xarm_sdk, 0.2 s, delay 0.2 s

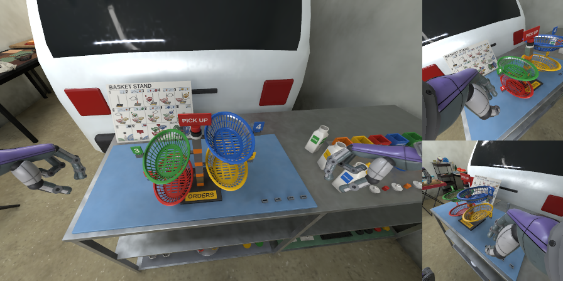R 310 -331 1056, -17 47 -87, 94 34 0, 19, tips 15 30 124, 24 64 126, 6 64 125, -10 40 66. L 367 285 1069, -10 -33 -94, -97 24 1, 22, tips 15 -29 124, 23 -66 125, 6 -65 125, -10 -40 66. Base. Head -6 44. Camera 136 -9 1387, 72 -8 -69, -11 -99 0
right.set_servo_cartesian([310.1, -330.7, 1055.9, -179.9, -29.8, 109.9])
right.set_gripper_position(172)
right.move_thumb(15.3, 29.6, 124.4)
right.move_index(23.8, 64.0, 125.5)
right.move_middle(6.3, 64.1, 125.4)
right.move_ring(-9.9, 40.3, 65.6)
left.set_servo_cartesian([366.9, 285.1, 1068.9, 179.1, -20.3, -103.7])
left.set_gripper_position(193)
left.move_thumb(14.9, -28.7, 123.9)
left.move_index(23.2, -65.5, 125.2)
left.move_middle(6.0, -65.5, 125.1)
left.move_ring(-10.2, -40.3, 65.8)
base.move(0.0, 0.0, 0.0)
head.move(-6.2, 43.6)

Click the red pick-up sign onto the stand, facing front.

right.set_gripper_position(174)
right.move_thumb(15.4, 30.1, 124.4)
right.move_ring(-9.9, 40.3, 65.2)
left.set_servo_cartesian([436.5, 228.5, 1088.4, 181.0, -9.0, -96.3])
left.move_thumb(15.0, -28.7, 123.9)
left.move_index(23.2, -65.6, 125.1)
left.move_middle(5.9, -65.5, 125.1)
left.move_ring(-10.1, -40.3, 65.9)
base.move(0.0, -0.1, 0.0)
head.move(-6.3, 43.5)
